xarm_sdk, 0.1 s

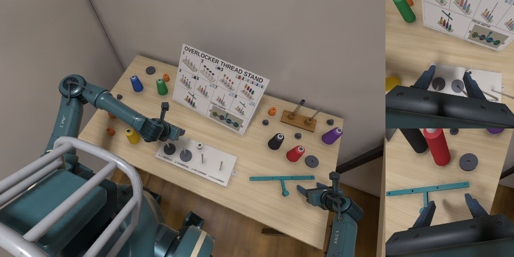R 484 -518 61, 41 28 -87, 56 -83 0, 71. L 430 69 169, 50 1 -87, 1 -100 0, 67. Base. Camera 140 -215 963, 37 24 -90, 47 -88 -5
right.set_servo_cartesian([484.4, -518.2, 61.2, -179.9, -29.6, 34.4])
right.set_gripper_position(549)
left.set_servo_cartesian([429.5, 68.5, 168.8, -179.9, -29.8, 0.3])
left.set_gripper_position(519)
base.move(0.0, 0.0, 0.0)

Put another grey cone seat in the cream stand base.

right.set_servo_cartesian([477.1, -516.5, 51.2, -179.9, -29.6, 39.9])
left.set_servo_cartesian([420.4, 109.6, 201.8, -179.9, -29.8, 0.3])
